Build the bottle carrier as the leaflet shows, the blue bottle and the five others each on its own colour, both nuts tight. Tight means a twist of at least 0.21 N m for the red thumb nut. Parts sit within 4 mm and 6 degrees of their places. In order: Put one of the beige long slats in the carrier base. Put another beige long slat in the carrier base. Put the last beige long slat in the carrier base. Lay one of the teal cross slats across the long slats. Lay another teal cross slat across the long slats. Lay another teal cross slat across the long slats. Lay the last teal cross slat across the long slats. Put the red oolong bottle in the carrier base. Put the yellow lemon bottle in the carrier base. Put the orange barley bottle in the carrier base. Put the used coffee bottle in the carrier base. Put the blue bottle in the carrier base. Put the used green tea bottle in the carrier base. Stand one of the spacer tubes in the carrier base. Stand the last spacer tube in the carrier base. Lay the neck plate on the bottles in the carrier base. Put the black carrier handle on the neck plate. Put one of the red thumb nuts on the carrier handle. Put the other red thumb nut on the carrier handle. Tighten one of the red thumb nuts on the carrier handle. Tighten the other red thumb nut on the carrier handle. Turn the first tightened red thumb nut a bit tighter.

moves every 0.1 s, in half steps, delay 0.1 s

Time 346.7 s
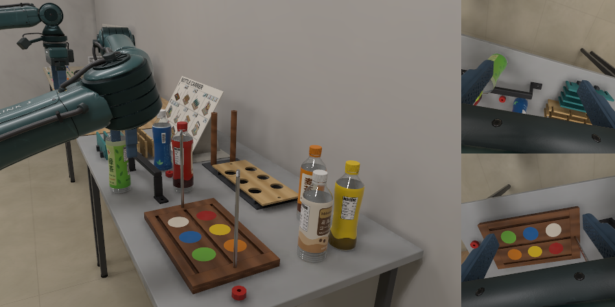C519 R446566446499600500449500586110e468521375 L378553535501600500449501586110e310509505

hold
R500496500 L500496500
R500484500e500484500 L500484500e500484500
R500468500e500466500 L500468500e500468500
R500454500e500456500 L500454500e500456500
R500446500e498452500 L500446500e502452498
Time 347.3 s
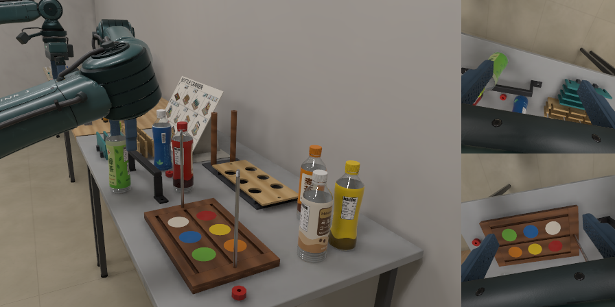C519 R447560446500600500449500586110e468516375 L378547535501600500449500586110e310503504

R500450500e498454500 L500450500e502454498
R500456500e500458500 L500456500e500458500
R500458500e500458500 L500458500e500458500
R500460500e500458500 L500460500e500458500
R500460500e500460500 L500460500e500458500
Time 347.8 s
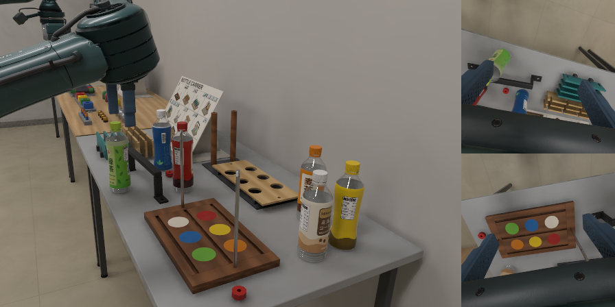C519 R447548446500600500449500586110e468504375 L378535535501600500449500586110e311491504

R500460500e500460500 L500460500e500458500
R500460500e500460500 L500460500e500460500
R500468500e502464500 L500468500e498464502
R500482500e502474500 L500480500e496474503
hold
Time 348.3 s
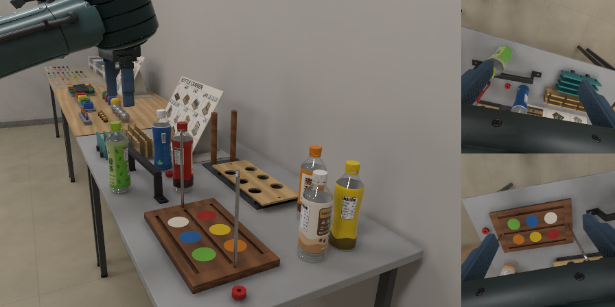C519 R446539446499600500449500586110e468495375 L378526535501600500449500586110e310482504

R500500500
hold
hold
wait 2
L500500502
L499500506504498497500
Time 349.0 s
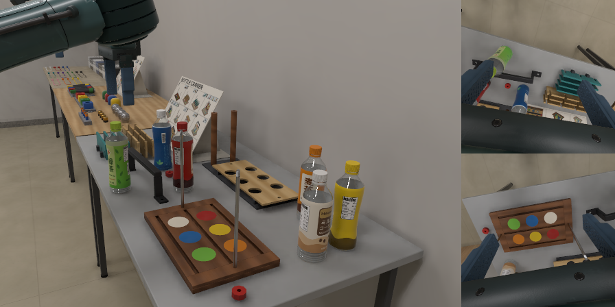C519 R447539446499600500449500586110e468494375 L378526535501600500449501586110e310482505

L499498508505496495500
L500498512507494493500
L501496516509492490500
L501496518510490488500
L502494522512490486500
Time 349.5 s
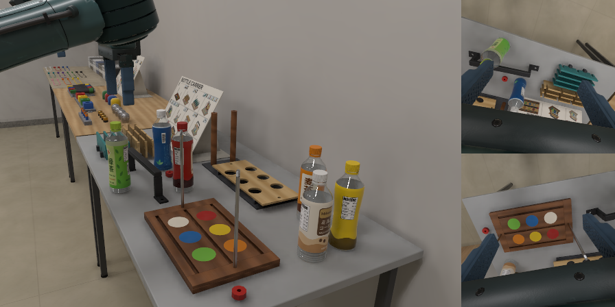C519 R447539446499600500449500586110e468494375 L378526538507600506445499584110e307485504

L504492524513488484500
L506492525515488483500
L511490529517488479500e480532503
L513486530516486477500e481538505
L515482530518486475500e483538505
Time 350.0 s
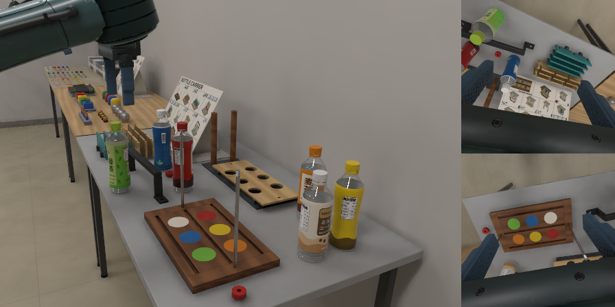C519 R447539446499600500449500586110e468494375 L380523545522596520436498577110e302492505

L521476531520486472500e485538505
L527472528519488468500e489544508
L533466527519488466500e493544509
L538458524520488464500e498544511
L544448519522490462500e504546513
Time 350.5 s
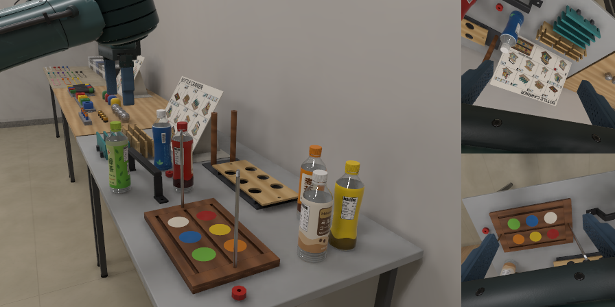C519 R446539446499600500449500586110e468494375 L387516552543582539428505569110e299503507

L549438514526494459500e511548516
L571436510536506460500e517548519
L600454504556526470500e526540522
L620488488574544492500
L623518471589556509500
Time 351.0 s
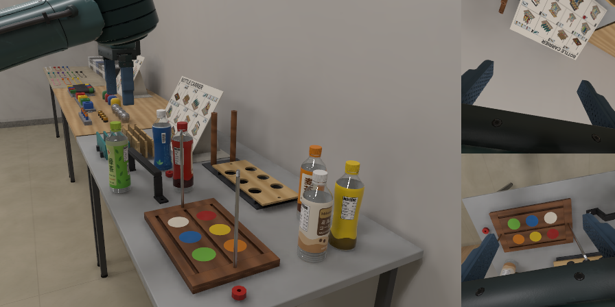C519 R446539446500600500449500586110e468494375 L406502555568547556436502577110e305515512

L613528461596558516500
L601522451602558515500e518520511
Re500498498 L594516434606558513500e518516509
L587520412609560512500e520516509
L577526390613560507500e522520509
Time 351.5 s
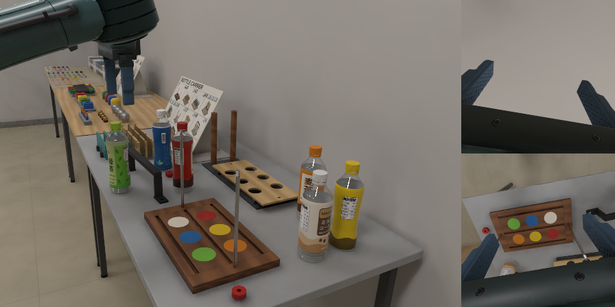C519 R446539446500600500449500586110e468494375 L433506541591510540480427565110e311521515

L565524378616560501500e524516510
L549496382620554490500e528514510
L535466397620548480500
L525466405620544478500
L517482406620542478500
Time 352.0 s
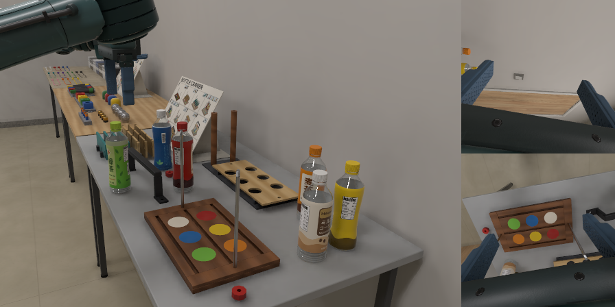C519 R446539446500600500449500586110e468494375 L447505512598485490483406472110e319523518

L509510409616542481500e538488512
L503534418615544485500e534482511
L495552432613544487500e532476509
Re500496498 L489568449610544492500e532472507
L483578470605544497500e529468503
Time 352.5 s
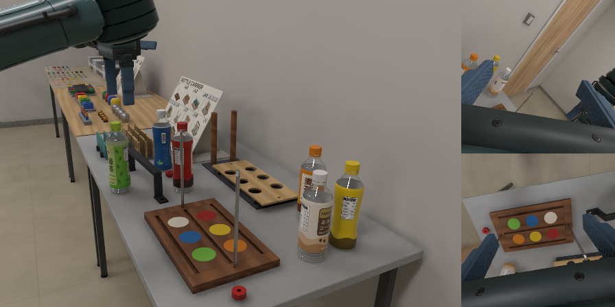C519 R446539446500600500449500586110e468494375 L448512491584507446448478418110e328518520

L479582493600544502500e529466503
L472582517596542506500e527464502
L466578538591540511500e522466500
L463568555584538514500e520464499
L459556568576534518500e516464497
